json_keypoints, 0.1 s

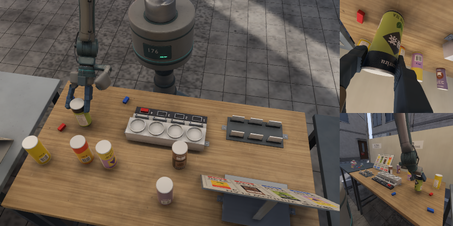R 610 -214 133, 70 1 -71, 0 100 1, 60. Base. Camera 1201 236 1017, -57 -10 -81, -16 99 -1
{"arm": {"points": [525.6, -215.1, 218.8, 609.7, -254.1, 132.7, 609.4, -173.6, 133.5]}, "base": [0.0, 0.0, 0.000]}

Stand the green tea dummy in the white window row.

{"arm": {"points": [525.2, -181.9, 241.4, 611.6, -213.1, 155.2, 606.1, -136.6, 156.1]}, "base": [0.1, -0.2, 0.000]}
